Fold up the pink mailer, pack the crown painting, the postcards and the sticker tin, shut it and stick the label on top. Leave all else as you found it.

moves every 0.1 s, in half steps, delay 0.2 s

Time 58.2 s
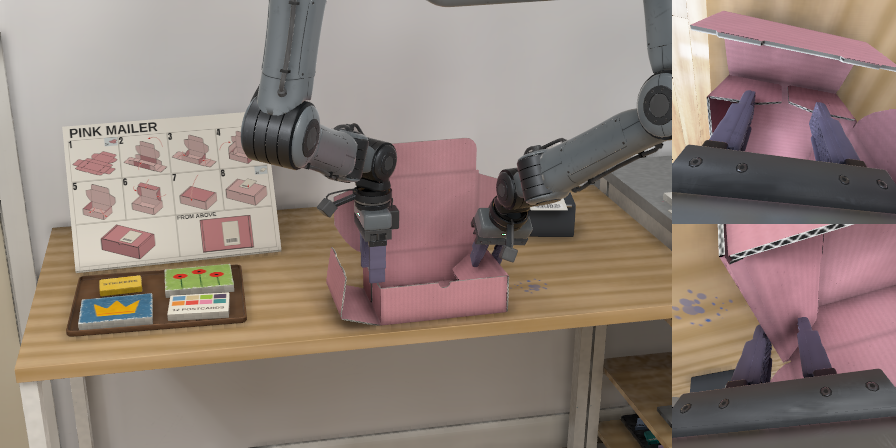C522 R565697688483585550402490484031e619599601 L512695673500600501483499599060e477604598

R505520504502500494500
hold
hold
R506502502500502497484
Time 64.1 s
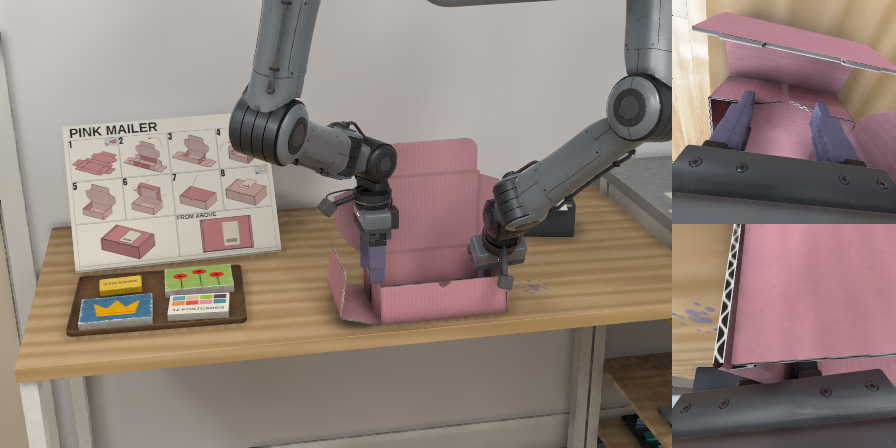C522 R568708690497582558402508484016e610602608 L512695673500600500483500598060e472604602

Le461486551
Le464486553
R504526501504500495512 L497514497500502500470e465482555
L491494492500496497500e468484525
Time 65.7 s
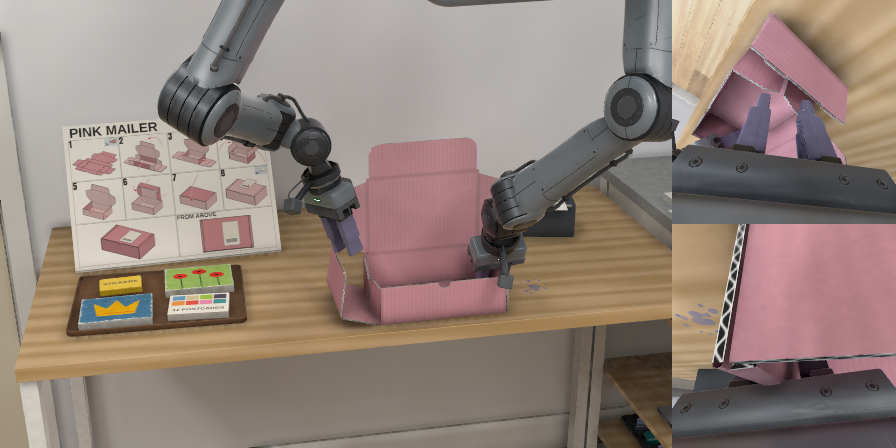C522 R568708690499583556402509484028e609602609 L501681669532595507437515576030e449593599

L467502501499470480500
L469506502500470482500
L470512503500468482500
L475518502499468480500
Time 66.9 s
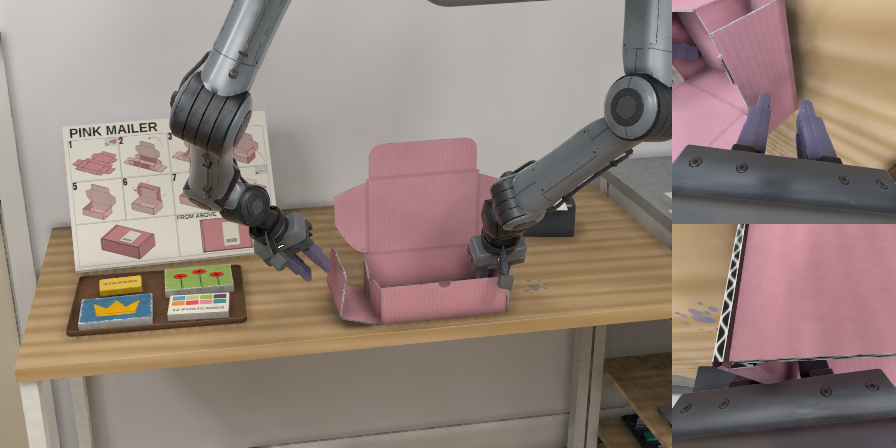C522 R568708690499582557402510484028e610602609 L488693672555574539417553518030e454594587

L496532507500468482500
L496532507499468480500
L496532507499470480500
L520526510499480489500
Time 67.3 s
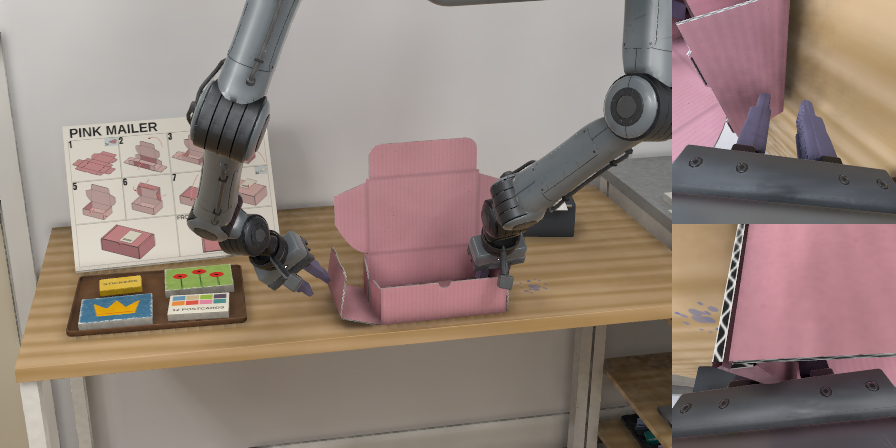C522 R568708690499582557402510484028e610602609 L487700673555565553424565498030e460597589

L557516510500492497500
R502514501 L563494510499498504500
L552468508498500509500
L541460504498500514500
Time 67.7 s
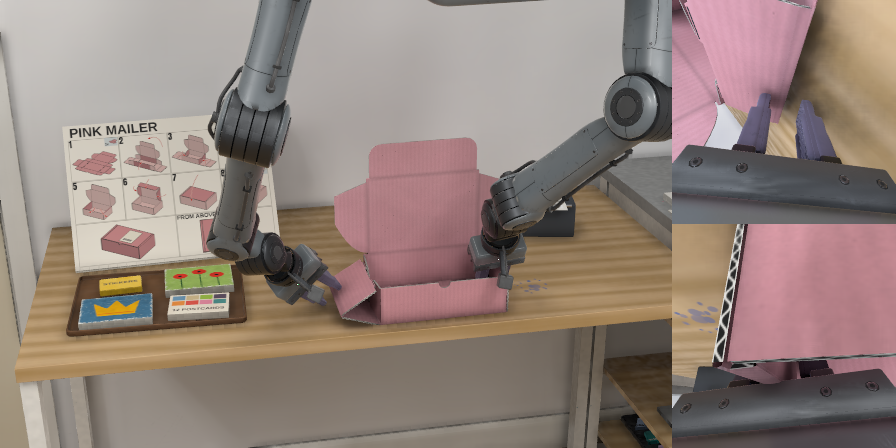C522 R568708690499582557402510484028e610602609 L494704676552562559429570489030e468600591

L543464506497502516500
L553470506498502514500
L553476506498502514500
L541486504496502523500
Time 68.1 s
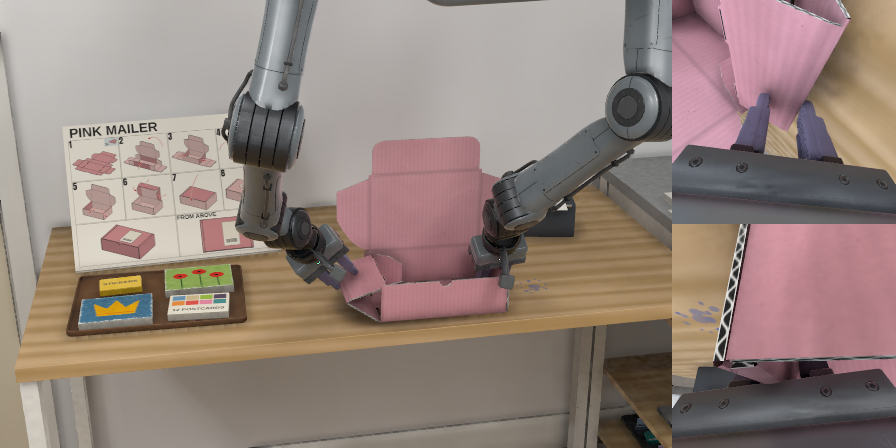C522 R568708690498582557402509483028e610602609 L501696677544569558422561487031e473599581

L541492504495502530500
L541496504496500529500
L539500505496500526500
L523502501498500517500
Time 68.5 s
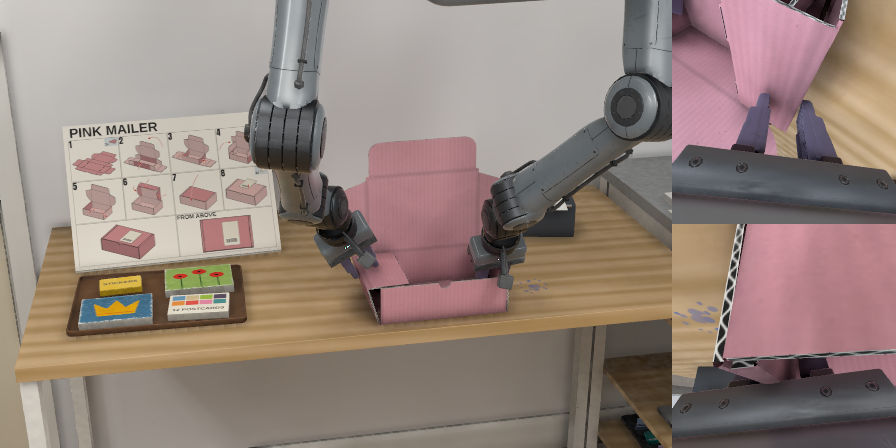C522 R568708690498582557402509484028e610602609 L510693678530577556412545486031e481598576

hold
hold
L507504501497502513500
L509510502496502526500
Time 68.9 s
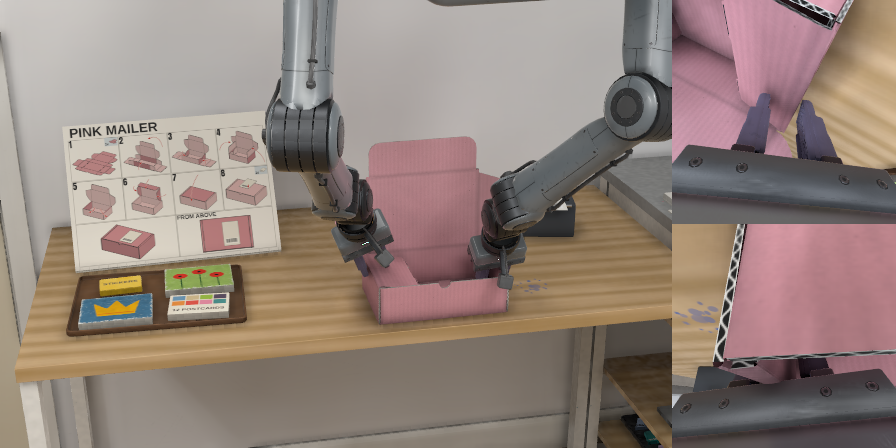C522 R568708690499582557402510484028e610602609 L513693679522580556408535485031e486599575

L507518504498502530500
L506526502498502530500
L503536503498500527497
L500540506499500523500
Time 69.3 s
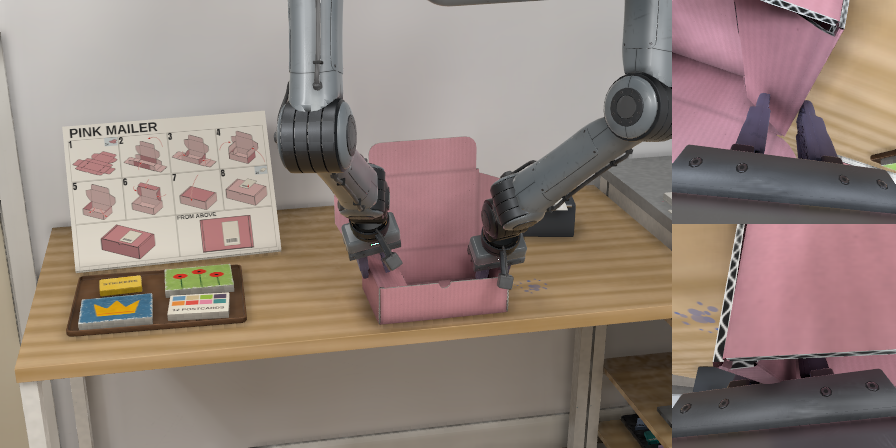C522 R568708690499582557402509484028e610602609 L513696679506584554403517485031e490600576

L500528503499502513508
hold
hold
hold
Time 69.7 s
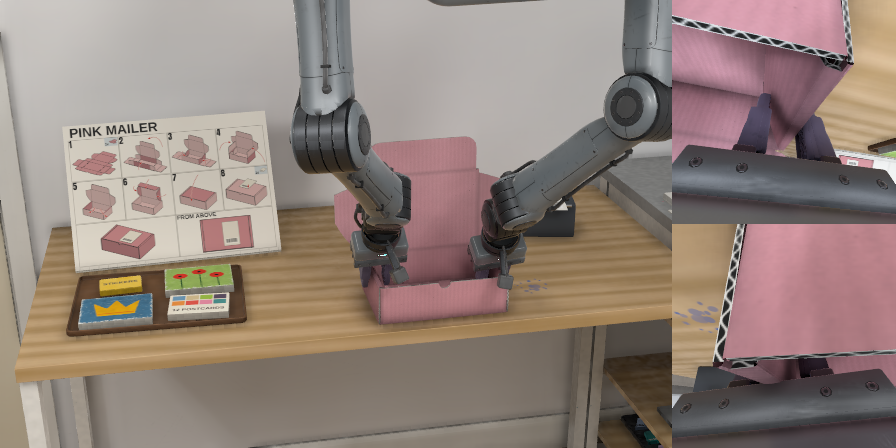C522 R568708690499582557402510484028e610602609 L513701680494584554401503485029e495602582

hold
hold
hold
L496508502501500508490
L489512504504500517490
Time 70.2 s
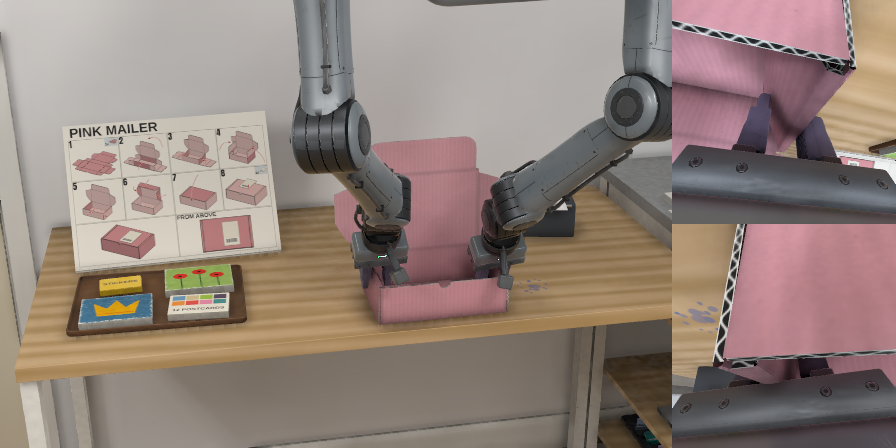C522 R568708690499582557402510484028e610602609 L513702680495584554401503485030e495602582

L485512505505500518490
L482510505505500518500
L482510503501500514490
L483510501499500510490
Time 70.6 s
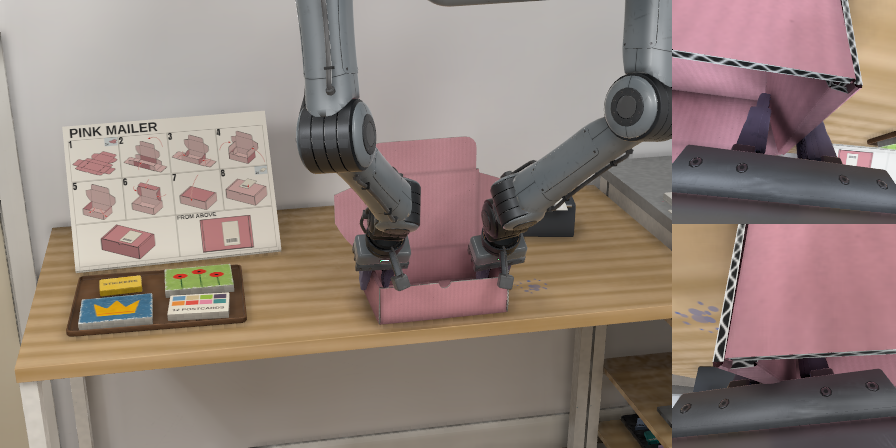C522 R568708690499582557402510484028e610602609 L513703681488582556401495485031e497602584

L483510501499498510490
hold
hold
hold
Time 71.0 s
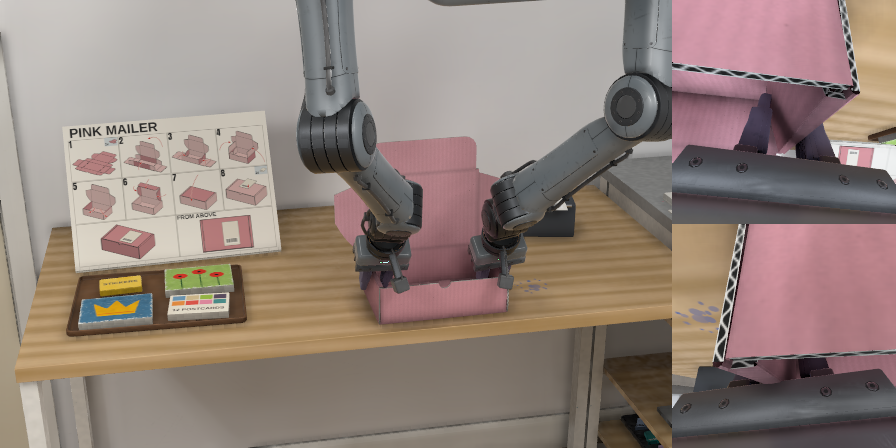C522 R568708690499582557402510484028e609602609 L512703681487581557401494486028e496602584

hold
hold
L486510501501498498500
L489510501503498484500
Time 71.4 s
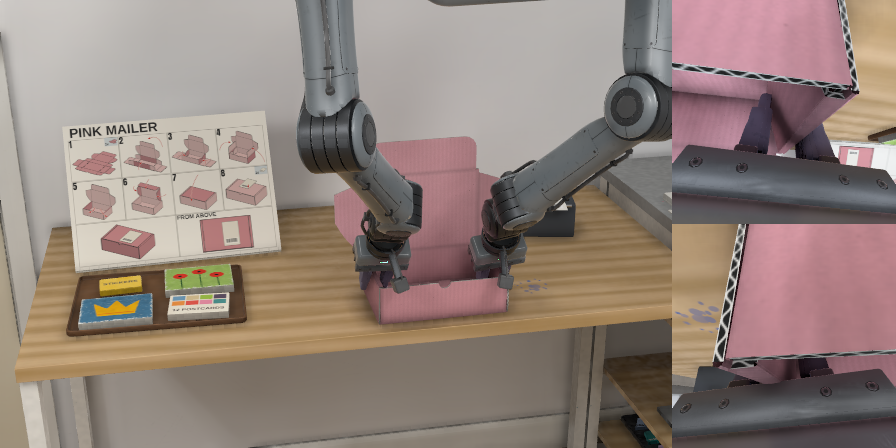C522 R568708690499582557402510484028e609602609 L512703681487581557401494486028e496602584

L492508501504498477490
L494506500503498479500
L496504499502498489500
hold
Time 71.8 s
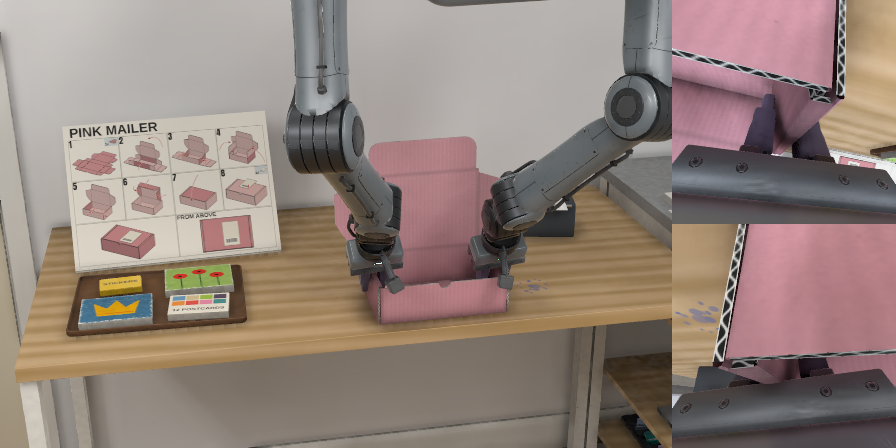C522 R568708690499582557402510484028e610602609 L512703681500580559402511486022e492602582

hold
L496504499499500502492
hold
hold
L496504499499500502513
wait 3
